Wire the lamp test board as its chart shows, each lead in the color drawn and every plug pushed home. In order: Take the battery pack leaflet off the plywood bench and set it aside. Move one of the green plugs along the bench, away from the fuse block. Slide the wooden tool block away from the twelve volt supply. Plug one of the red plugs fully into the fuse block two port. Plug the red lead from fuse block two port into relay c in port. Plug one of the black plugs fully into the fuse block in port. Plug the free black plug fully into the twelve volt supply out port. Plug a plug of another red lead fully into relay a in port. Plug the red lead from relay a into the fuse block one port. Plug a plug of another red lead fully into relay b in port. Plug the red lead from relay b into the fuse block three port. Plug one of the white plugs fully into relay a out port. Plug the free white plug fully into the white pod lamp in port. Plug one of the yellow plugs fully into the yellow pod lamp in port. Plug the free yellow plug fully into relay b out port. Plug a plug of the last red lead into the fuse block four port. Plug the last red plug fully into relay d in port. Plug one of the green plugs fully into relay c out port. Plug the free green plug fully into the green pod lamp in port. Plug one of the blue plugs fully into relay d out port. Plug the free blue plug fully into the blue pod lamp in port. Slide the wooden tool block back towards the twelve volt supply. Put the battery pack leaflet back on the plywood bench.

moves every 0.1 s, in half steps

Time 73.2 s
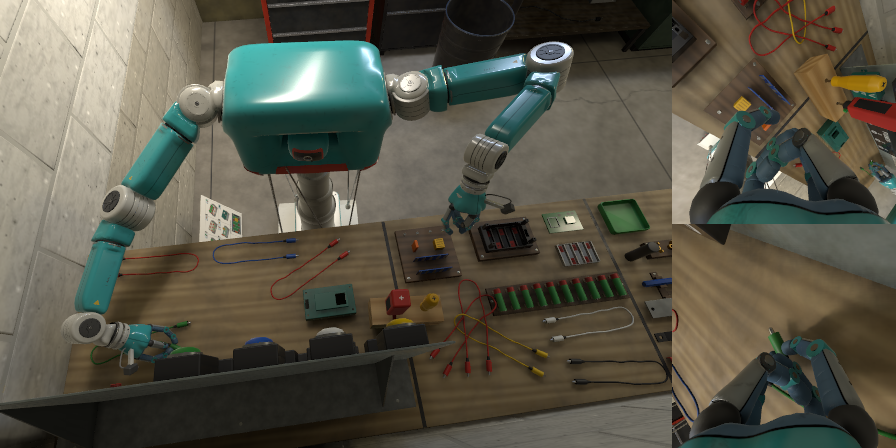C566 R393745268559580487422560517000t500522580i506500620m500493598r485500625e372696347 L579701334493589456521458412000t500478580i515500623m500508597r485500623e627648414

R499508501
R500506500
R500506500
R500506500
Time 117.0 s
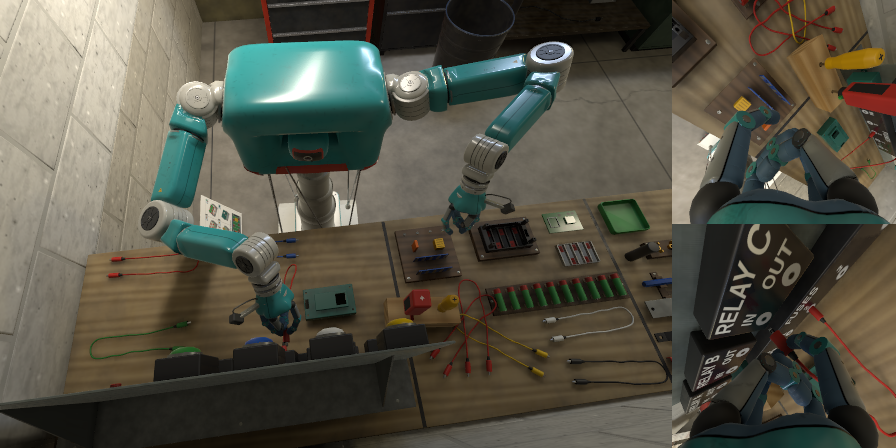C566 R474706274522578442510557581000t500522580i513500624m500493598r493500621e401690334 L579701334493589456521458412000t500478580i515500623m500508598r485500623e627648414

hold
hold
hold
Ri482500490
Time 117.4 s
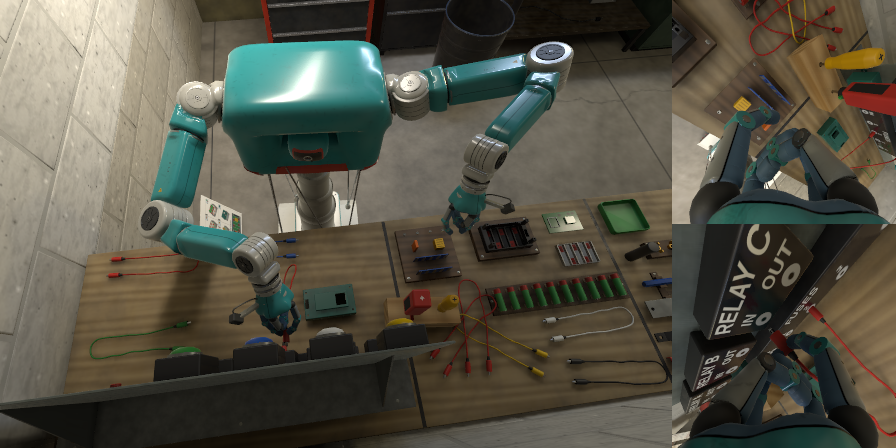C566 R474706274522578442510557581000t500522580i513500624m500492598r493500621e401690334 L579701334493589456521458412000t500478580i515500623m500508598r485500623e627648414

hold
hold
hold
hold
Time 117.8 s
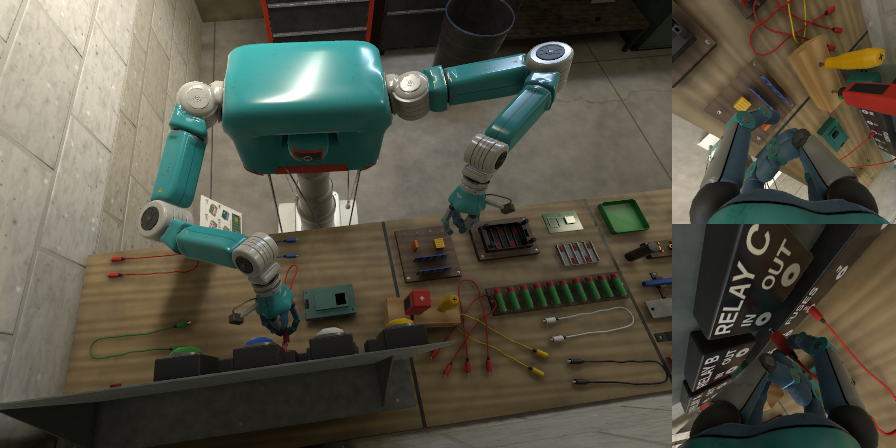C566 R474706274522578442510557581000t500522580i513500624m500493598r493500621e401690334 L579701334493589456521458412000t500478580i515500623m500508598r485500623e627648414

hold
hold
hold
hold
hold
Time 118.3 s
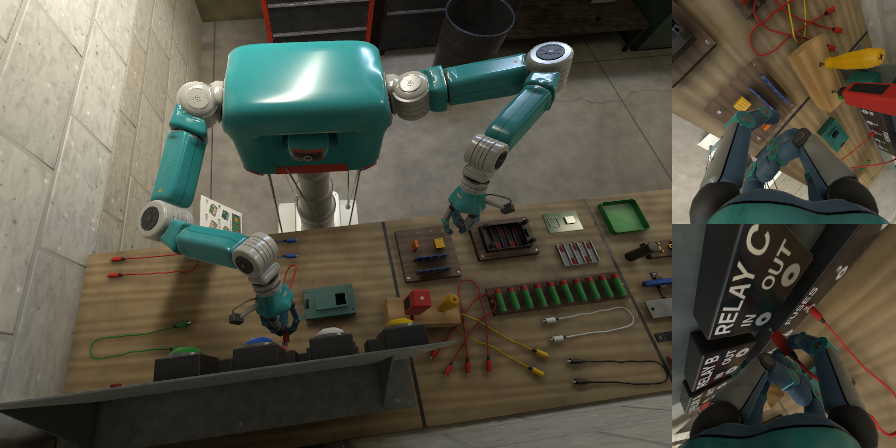C566 R474706274522578442510557581000t500522580i513500624m500492598r493500621e401690334 L579701334493589456521458412000t500478580i515500623m500508598r485500623e627648414

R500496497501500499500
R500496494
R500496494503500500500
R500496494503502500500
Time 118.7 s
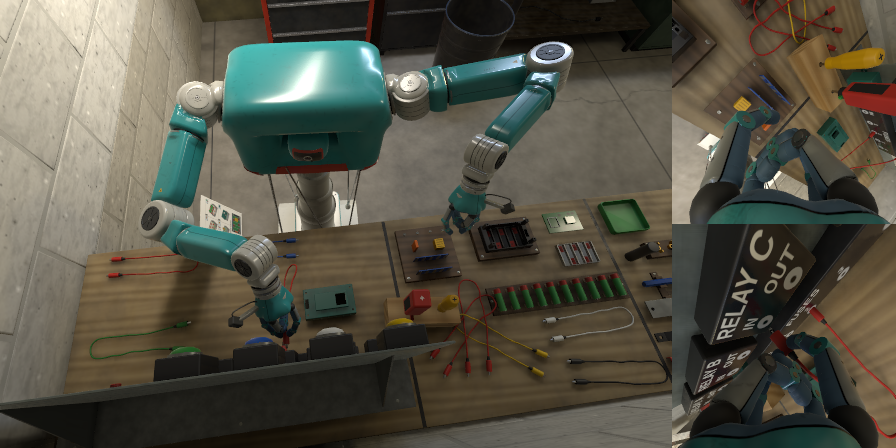C566 R474706273523579443510556582000t500522580i513500624m500493598r493500621e402690334 L579701334493589456521458412000t500478580i515500623m500507598r485500623e627648414

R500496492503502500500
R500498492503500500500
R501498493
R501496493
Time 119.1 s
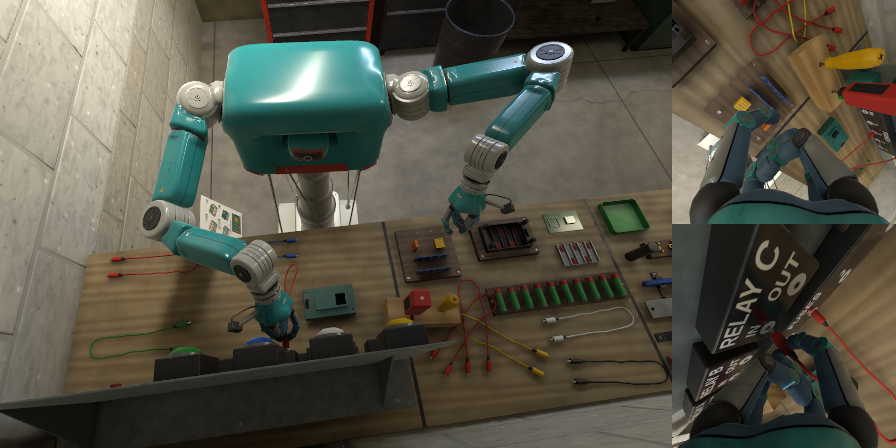C566 R474706270522580445510555583000t500522580i513500624m500493598r493500621e403689334 L579701334493589456521458412000t500478580i515500623m500508597r485500623e627648414

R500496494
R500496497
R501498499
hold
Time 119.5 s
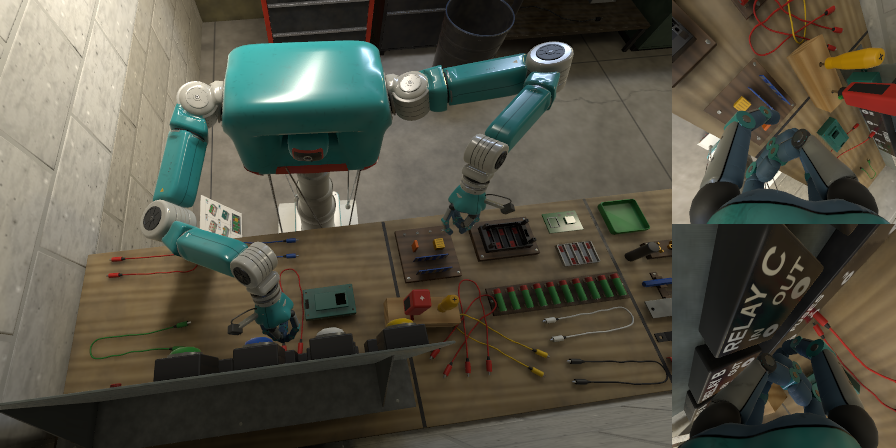C566 R474706269522580445510555583000t500522580i506500621m500493598r498500618e404688333 L579701334493589456521458412000t500478580i515500623m500507598r485500623e627648414

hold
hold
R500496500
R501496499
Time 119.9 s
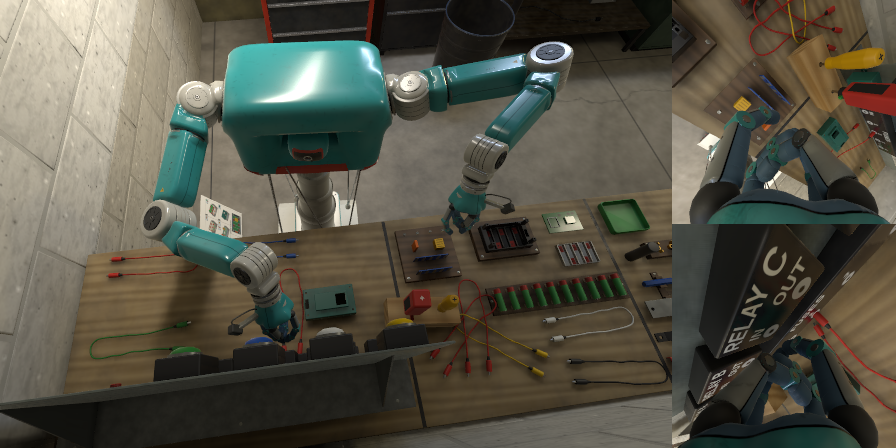C566 R474706269522580444510555583000t500522580i506500621m500493598r498500618e404688333 L579701334493589456521458412000t500478580i515500623m500508598r485500623e627648414

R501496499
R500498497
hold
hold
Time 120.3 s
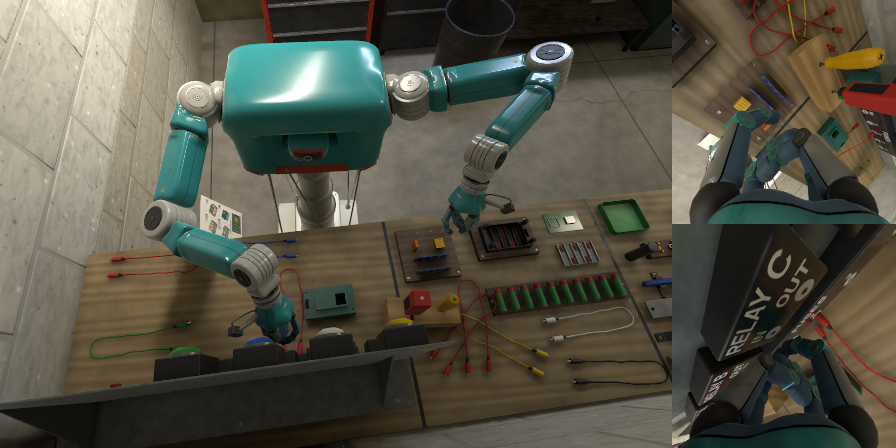C566 R474706268522580445510555583000t500522580i506500621m500492598r498500618e404688333 L579701334493589456521458412000t500478580i515500623m500508597r485500623e627648414

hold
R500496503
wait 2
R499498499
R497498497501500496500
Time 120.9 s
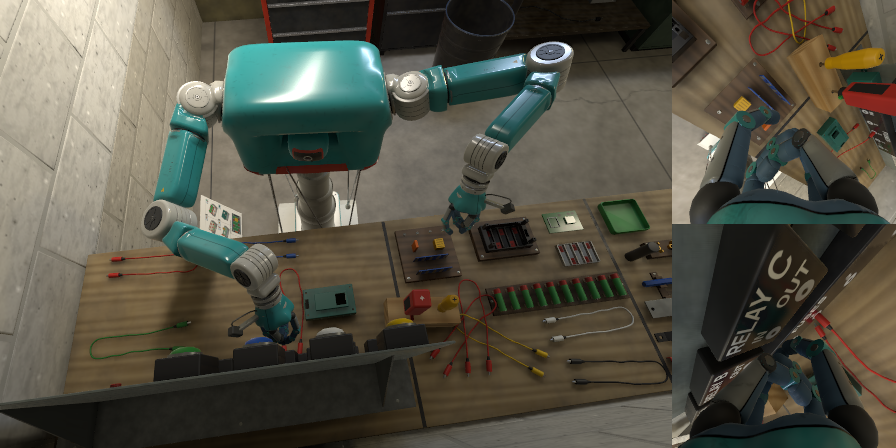C566 R474706268523580445510555583000t500522580i506500621m500493598r498500618e404688333 L579701334493589456521458412000t500478580i515500623m500508598r485500623e627648414

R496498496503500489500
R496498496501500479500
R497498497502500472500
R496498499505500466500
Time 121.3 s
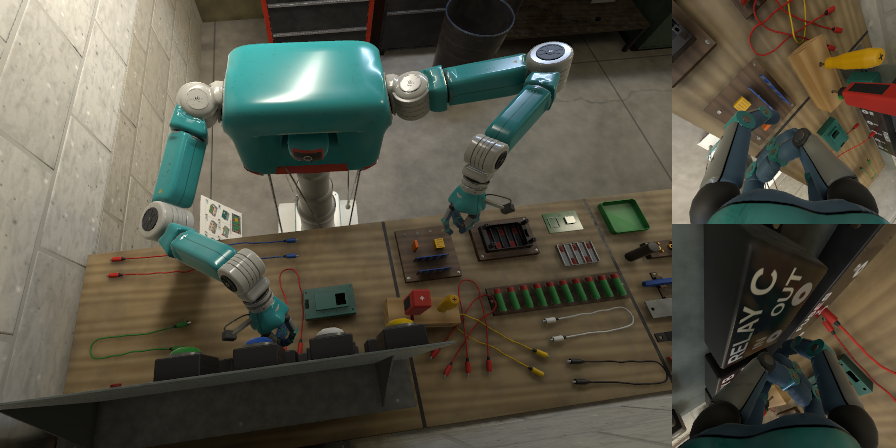C566 R474706267533577446518551584000t500522580i506500621m500492598r498500618e401692335 L579701334493589456521458412000t500478580i515500623m500508597r485500623e627648414

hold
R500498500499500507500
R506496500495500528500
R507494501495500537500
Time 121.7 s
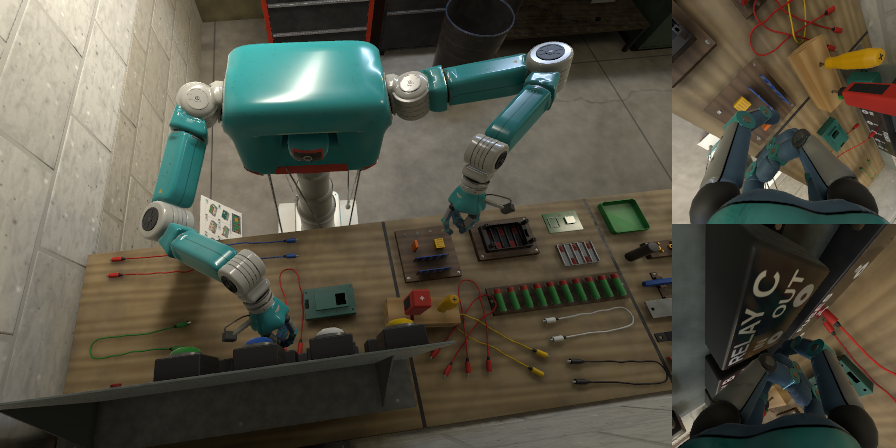C566 R474706267533577446518551584000t500522580i506500621m500493598r498500618e401691334 L579701334493589456521458412000t500478580i515500623m500507598r485500623e627648414

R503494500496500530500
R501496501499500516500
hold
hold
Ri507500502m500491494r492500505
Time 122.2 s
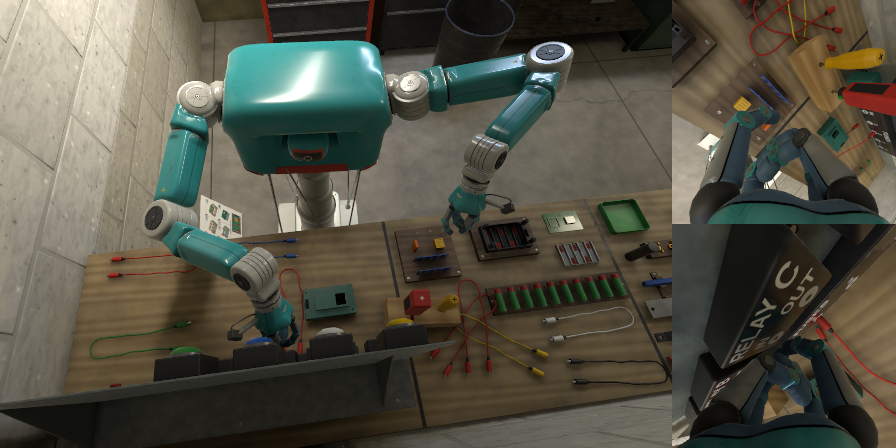C566 R474706267522581445510554583000t500522580i506500621m500493598r498500618e405687333 L579701334493589456521458412000t500478580i515500623m500508597r485500623e627648414

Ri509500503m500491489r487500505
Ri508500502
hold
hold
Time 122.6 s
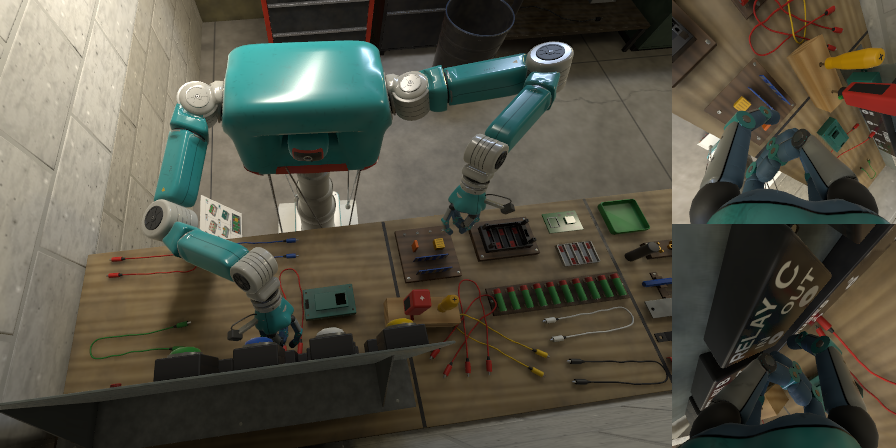C566 R474706267522581445510554583000t500522580i514500623m500493599r487500623e405687333 L579701334493589456521458412000t500478580i515500623m500507598r485500623e627648414

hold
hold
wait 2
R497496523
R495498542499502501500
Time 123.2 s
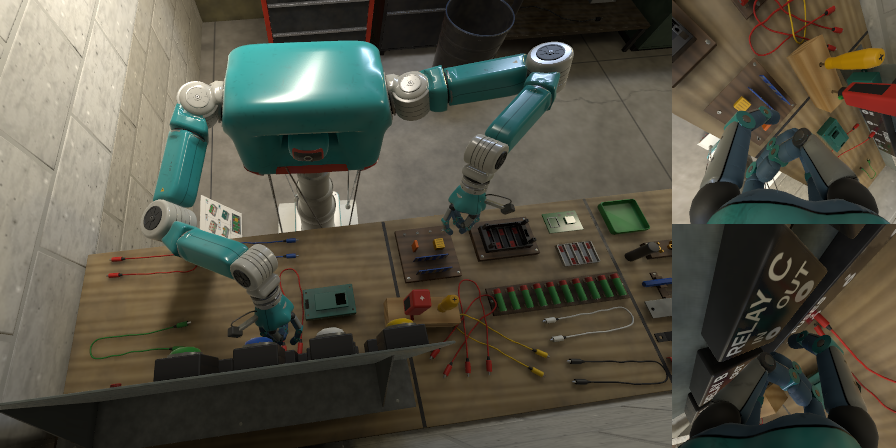C566 R474706268522580445510554583000t500522580i515500623m500492598r485500623e404688333 L579701334493589456521458412000t500478580i515500623m500508597r485500623e627648414

R499514544499508507500
R510536535499516513500
R520552520499520516500
R521560507497522517500
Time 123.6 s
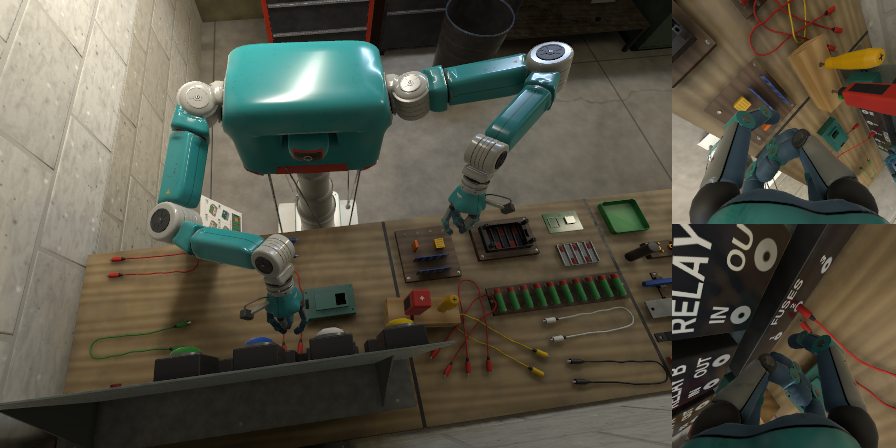C566 R476715275508581442515556581000t500522580i515500623m500493598r485500623e406691333 L579701334493589456521458412000t500478580i515500623m500507598r485500623e627648414

R520562503497524520500
R518562501499522518500e555498498
R518566498499520516500e550500501
R513570496499516513500e544506504
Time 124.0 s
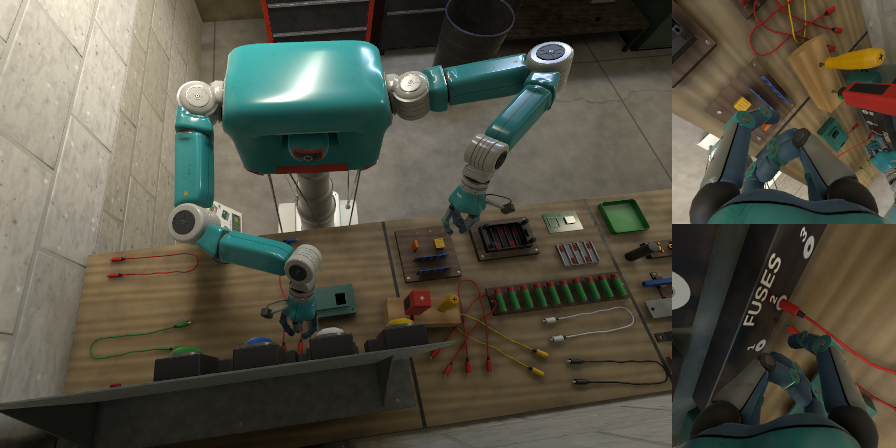C566 R479729275488580442520560578000t500522580i515500623m500493598r485500623e418692333 L579701334493589456521458412000t500478580i515500623m500508597r485500623e627648414

R506566494499510507500e530508504
R500552492e513510504
R497540494500500500500
R499528499
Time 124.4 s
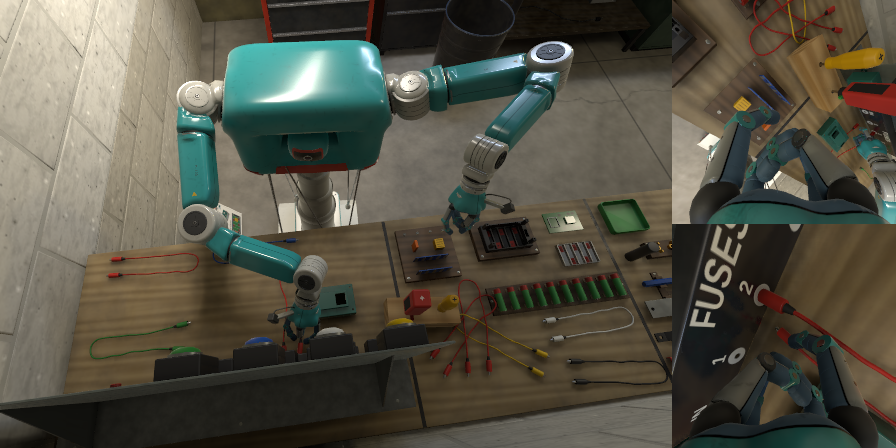C566 R479740273484580442521560577000t500522580i515500623m500493598r485500623e422694334 L579701334493589456521458412000t500478580i515500623m500508598r485500623e627648414

R500512500
R500504500
hold
R499498501
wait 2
